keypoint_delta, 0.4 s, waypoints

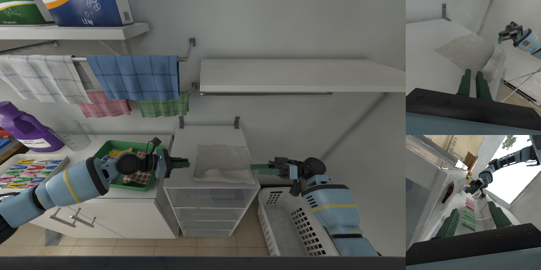R 207 451 293, -100 0 0, 0 -70 -71, 65. L -70 463 330, 86 42 29, 37 -12 -92, 13. Base. Head 0 43. Camera 1397, 0 68 73, 100 0 0

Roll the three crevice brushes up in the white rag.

R485512498499466520500532480 B500500500 E499500
